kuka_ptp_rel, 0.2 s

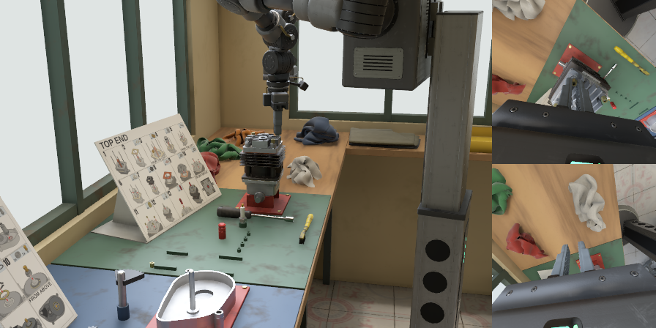R joints 103 41 -118 109 -68 3 62, 491 -310 1083, 0 0 -100, -100 -7 0, 18. L joints 100 -14 -120 100 -57 4 -125, 396 -55 1039, 1 0 -100, -53 85 0, 9. Torso joints 915. Base. Camera -261 1545 1435, 41 -87 -28, -90 -43 -1

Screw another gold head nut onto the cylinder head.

R: PTP_REL {A1 0.00, A2 0.09, A3 -0.01, A4 0.00, A5 0.03, A6 -0.01, A7 -0.09}
L: PTP_REL {A1 1.98, A2 -1.19, A3 -2.57, A4 0.41, A5 3.61, A6 0.94, A7 -22.38}
L: GRIP(6.4)
